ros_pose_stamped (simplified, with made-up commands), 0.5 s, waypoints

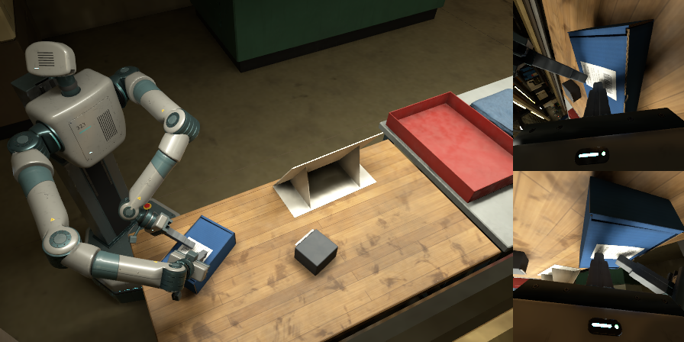R 712 -111 98, -23 69 -69, -97 -18 14, 0. L 648 -105 96, 72 28 -64, -66 -2 -75, 0. Base. Camera 1310 -591 1348, -39 54 -74, 83 56 -3
right_pose: {position: {x: 0.7121, y: -0.1112, z: 0.0978}, orientation: {x: -0.689, y: 0.607, z: 0.342, w: 0.198}}
right_gripper: {position: 0.0000}
left_pose: {position: {x: 0.6478, y: -0.1048, z: 0.0959}, orientation: {x: -0.687, y: 0.590, z: -0.198, w: 0.375}}
left_gripper: {position: 0.0000}
base: {forward: 0.0000, left: 0.0000, turn_left: 0.000}

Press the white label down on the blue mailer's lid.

right_pose: {position: {x: 0.7064, y: -0.1116, z: 0.0966}, orientation: {x: -0.689, y: 0.608, z: 0.342, w: 0.195}}
left_pose: {position: {x: 0.6138, y: -0.1066, z: 0.0913}, orientation: {x: -0.687, y: 0.592, z: -0.197, w: 0.373}}
base: {forward: -0.0003, left: -0.0003, turn_left: 0.000}
